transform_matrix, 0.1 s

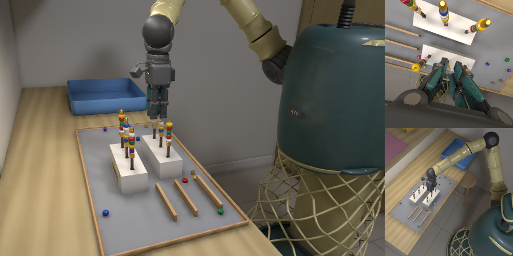R 661 -126 187, -1 0 -100, -11 -99 0, 17. Camera 1023 678 499, -48 -79 -38, -87 50 6
matrix: 0.994 -0.106 -0.006 0.661 -0.106 -0.994 -0.001 -0.126 -0.006 0.001 -1.000 0.187; gripper: 0.017

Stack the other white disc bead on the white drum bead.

matrix: 0.994 -0.107 -0.006 0.661 -0.107 -0.994 -0.001 -0.126 -0.006 0.001 -1.000 0.182; gripper: 0.000
